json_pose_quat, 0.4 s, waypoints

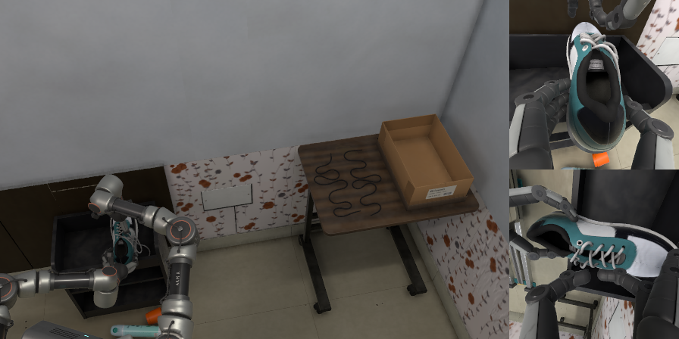R 674 -224 543, -9 -1 -100, 99 8 -9, 8, tips 0 -14 129, 23 102 129, 0 12 130, -23 100 132. L 602 -184 470, 84 -34 -43, -38 -93 -1, 74, tips 0 48 145, 23 -41 147, 0 -43 146, -23 -47 147. Base. Camera -541 -318 2212, 60 -22 -77, -36 -93 -2
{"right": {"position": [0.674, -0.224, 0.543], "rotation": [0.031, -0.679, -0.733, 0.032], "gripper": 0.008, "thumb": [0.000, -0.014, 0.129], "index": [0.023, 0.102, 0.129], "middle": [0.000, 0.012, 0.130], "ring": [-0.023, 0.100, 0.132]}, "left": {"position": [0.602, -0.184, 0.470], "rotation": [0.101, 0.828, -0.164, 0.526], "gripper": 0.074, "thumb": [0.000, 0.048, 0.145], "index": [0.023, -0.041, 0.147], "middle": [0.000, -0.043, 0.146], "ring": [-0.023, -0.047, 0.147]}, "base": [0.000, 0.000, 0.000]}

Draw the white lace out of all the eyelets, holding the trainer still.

{"right": {"position": [0.667, -0.210, 0.536], "rotation": [0.031, -0.711, -0.702, 0.030], "thumb": [0.000, -0.013, 0.129], "index": [0.023, 0.103, 0.129], "ring": [-0.023, 0.101, 0.131]}, "left": {"position": [0.604, -0.184, 0.469], "rotation": [0.100, 0.828, -0.165, 0.526], "gripper": 0.059, "thumb": [0.000, 0.023, 0.142], "index": [0.023, -0.029, 0.146], "middle": [0.000, -0.029, 0.145], "ring": [-0.023, -0.035, 0.147]}}
